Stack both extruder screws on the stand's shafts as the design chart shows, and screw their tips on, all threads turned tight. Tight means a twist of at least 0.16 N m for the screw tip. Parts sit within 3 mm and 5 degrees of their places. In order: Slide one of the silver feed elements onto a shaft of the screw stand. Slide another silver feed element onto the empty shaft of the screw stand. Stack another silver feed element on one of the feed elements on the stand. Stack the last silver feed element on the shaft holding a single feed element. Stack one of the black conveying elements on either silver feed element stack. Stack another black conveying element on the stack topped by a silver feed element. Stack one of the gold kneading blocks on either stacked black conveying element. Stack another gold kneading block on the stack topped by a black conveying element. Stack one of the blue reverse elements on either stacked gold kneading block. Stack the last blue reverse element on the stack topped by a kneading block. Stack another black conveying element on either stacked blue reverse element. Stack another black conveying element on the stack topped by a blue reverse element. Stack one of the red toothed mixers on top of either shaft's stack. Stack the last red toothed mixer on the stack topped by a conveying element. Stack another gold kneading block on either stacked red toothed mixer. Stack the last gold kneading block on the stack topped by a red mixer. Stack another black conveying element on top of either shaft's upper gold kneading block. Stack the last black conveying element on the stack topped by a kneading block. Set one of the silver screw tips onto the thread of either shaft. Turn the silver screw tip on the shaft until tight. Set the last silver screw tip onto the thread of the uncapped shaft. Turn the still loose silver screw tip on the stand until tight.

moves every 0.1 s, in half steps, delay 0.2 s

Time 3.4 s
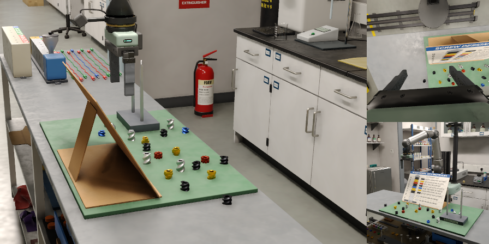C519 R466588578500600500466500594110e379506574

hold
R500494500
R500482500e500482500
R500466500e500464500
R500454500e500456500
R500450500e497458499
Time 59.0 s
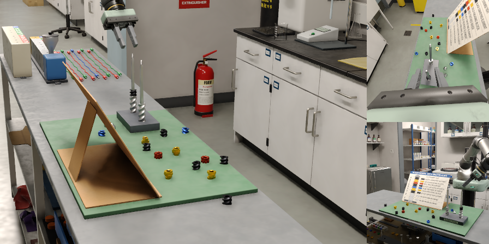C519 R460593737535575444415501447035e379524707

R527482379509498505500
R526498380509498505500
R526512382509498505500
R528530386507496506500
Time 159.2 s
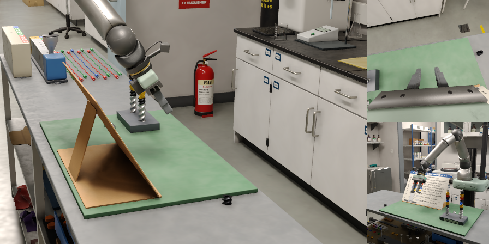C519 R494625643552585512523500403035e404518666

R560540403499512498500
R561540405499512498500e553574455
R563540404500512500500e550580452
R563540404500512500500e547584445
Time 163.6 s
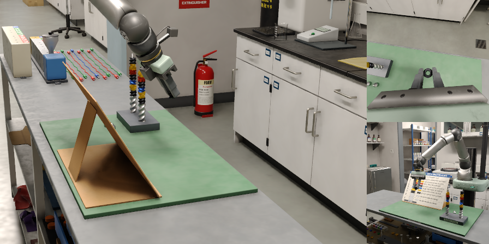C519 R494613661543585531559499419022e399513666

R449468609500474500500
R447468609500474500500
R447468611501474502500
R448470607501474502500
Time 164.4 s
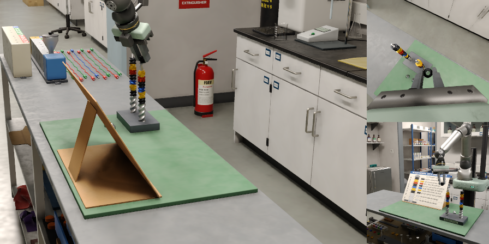C519 R470599709527585545586500449022e379501676

hold
R500500500
hold
R501502502
R507504512e503510514
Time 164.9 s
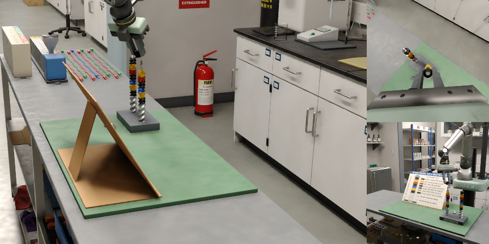C519 R468597715525585546588500453022e376501678

R511506523
R511510523
R507514512
R504520505502500499500
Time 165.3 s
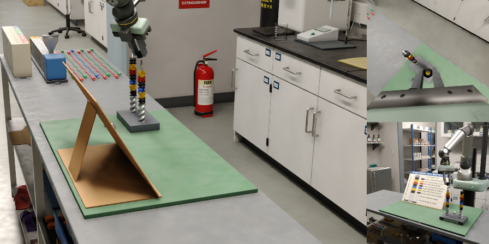C519 R469599718525585546588500453022e377503681

R503524501
R502530499
R498532501
R498528501
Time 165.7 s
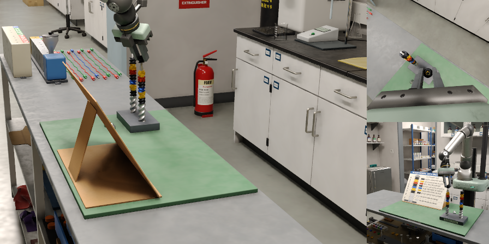C519 R470604719525585547588500453022e380505682

R499520498
R500512500
R500506500500500500513
hold
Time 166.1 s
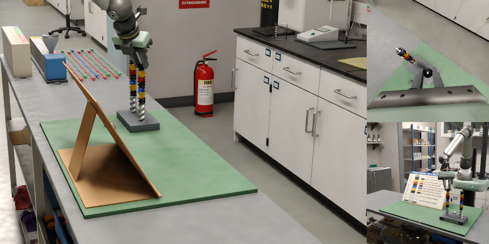C519 R470609719525585547588500453022e382506682

hold
hold
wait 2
R501500502498490501500
R501500504494480502500
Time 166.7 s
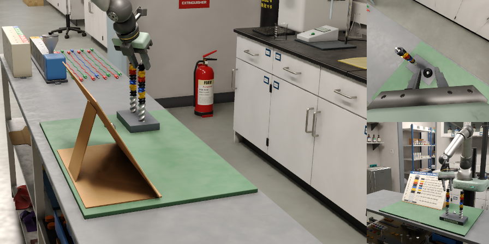C519 R470609719525585547588500453035e382507682

R500500506491470504500
R499498509489462504500
R498500507487456505500
R496500506486454503500
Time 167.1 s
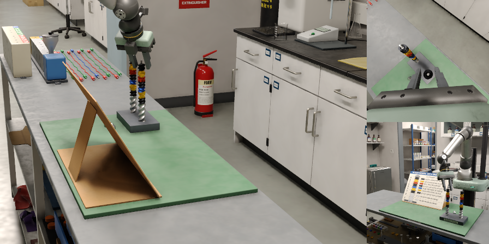C519 R470609720513588546596500473035e386510684

R494502507486454501500
R492502507485454500500
R491502506484452498500
R489502504484452498500
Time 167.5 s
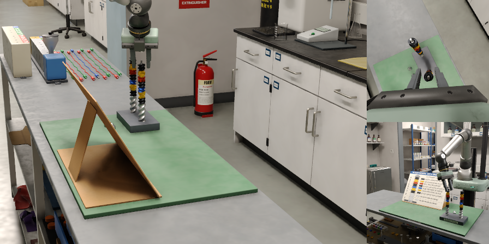C519 R469609722497593537600500508035e390515686

R487504505483450496500e503518523
R485508506483448494500
R483508505484444491500
R482508503485440489500
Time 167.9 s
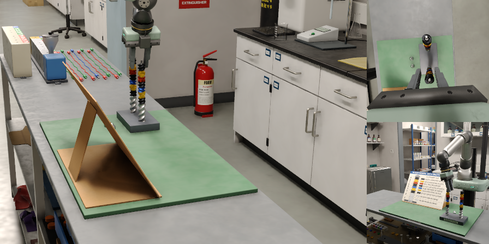C519 R466610723489597522589500545035e391519690

R477512503487436488500
R475514501489432487500
R472516500490428487500
R470520501493426488500
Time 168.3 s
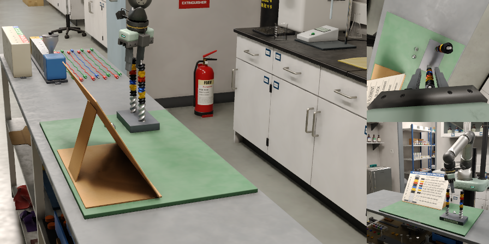C519 R461613723491599507557499582035e388518693

R468524502496422489500
R468528500498418490500
R468532500500414494500
R468538500499414498500
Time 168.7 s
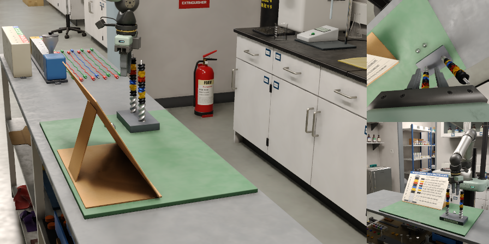C519 R454618723498600500501500600035e384514692

R470542499500412500500e505498491
R471546497500412500500
R471550498498414501500
R476552499498414501500
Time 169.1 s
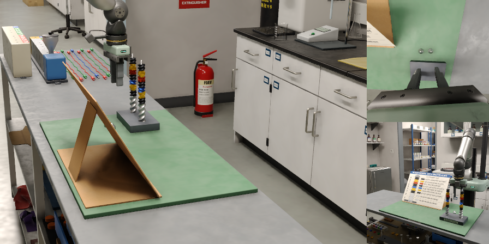C519 R448626723499600500446500584035e384513690

R478554500498414501500
R483556500500414500500
R487556501500420500500
R489554500503426501500
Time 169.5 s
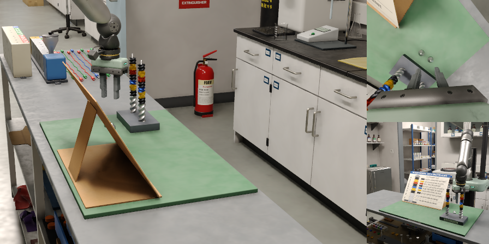C519 R443639723500600498403500525035e390516688

R492542501503442501500
R496530501502460499500
R498516501502480499500
R500504500
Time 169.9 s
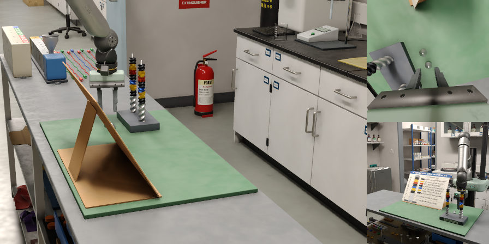C519 R441648723500600499402500481035e396521686

hold
hold
R498512501
R498524501
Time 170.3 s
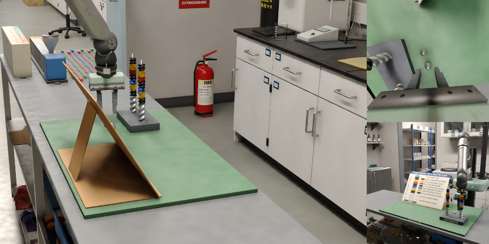C519 R441649723500600500402500478035e397521686

R499534503
R500538500
R500534500
R500526500
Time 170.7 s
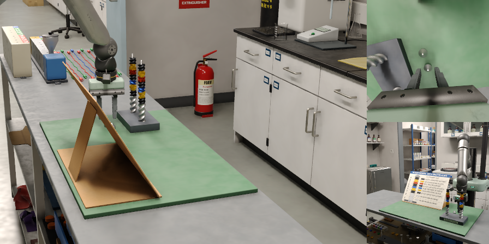C519 R441656723500600500402500479035e399525688

R500514500
R500508500
hold
hold
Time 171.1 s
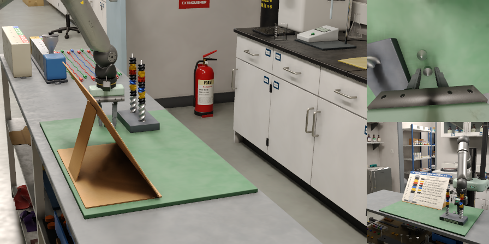C519 R441659723500600500402500479035e400527689

R500500500500500500465
hold
hold
hold
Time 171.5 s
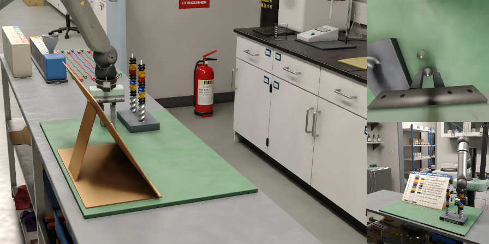C519 R441660723500600500402500479023e400528689

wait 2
R500482500
R501460502500498500500
R501432504500490500500
R502412506500480500500
R506396509500464500500
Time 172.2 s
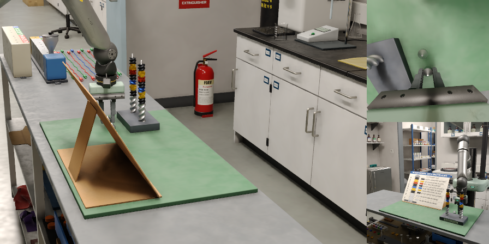C519 R441654724500600500403500477023e398522686

R510388515500448500500e473452464
R514386520498432501500e478460466
R516392524498420501500e489472466
R521404522500414500500e498482468
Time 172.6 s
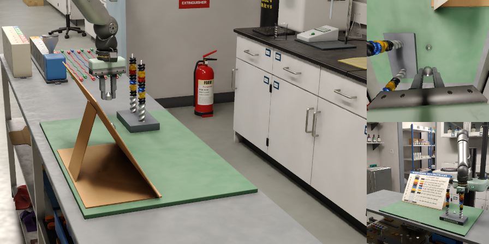C519 R442631726501600500415501447023e392512678

R524416523501412502500
R527426524500412500500
R531432524500410500500
R534440525500410500500
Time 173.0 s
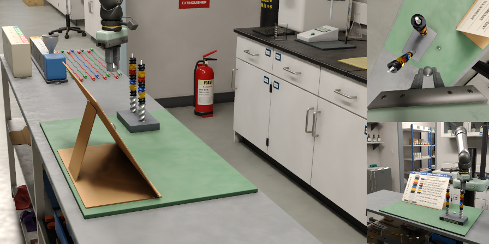C519 R447610731500600500465500406023e393509672

R536448526500412500500
R537456528500416500500
R538464526500424500500
R532474520500442500500
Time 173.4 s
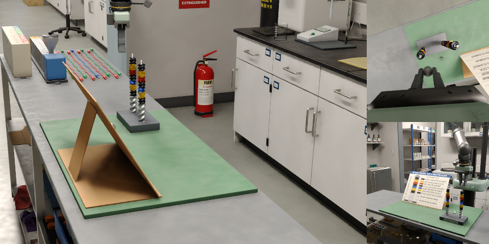C519 R453599736500600500523500403023e397513671

R521484515500460500500
R510492509500478500500
hold
hold
